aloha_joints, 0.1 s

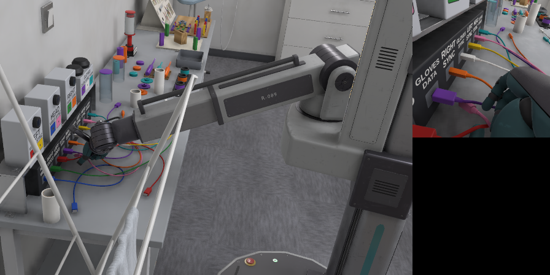R joints -26 70 206 -50 -66 139, 755 191 24, 50 6 -87, 13 -99 1, 7, tips 18 29 104, 18 66 105, 6 36 87, -8 32 78, -18 32 70. Torso joints 701. Base. Camera 52 1366 874, 22 -85 -48, -95 -30 10
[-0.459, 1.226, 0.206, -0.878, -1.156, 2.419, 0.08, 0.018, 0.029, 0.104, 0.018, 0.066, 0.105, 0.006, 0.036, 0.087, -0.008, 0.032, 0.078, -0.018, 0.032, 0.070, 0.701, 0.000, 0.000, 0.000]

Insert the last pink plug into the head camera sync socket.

[-0.459, 1.233, 0.216, -0.854, -1.255, 2.502, 0.00, 0.016, 0.033, 0.101, 0.018, 0.066, 0.106, 0.005, 0.037, 0.087, -0.008, 0.032, 0.078, -0.018, 0.032, 0.071, 0.702, 0.000, 0.000, 0.000]
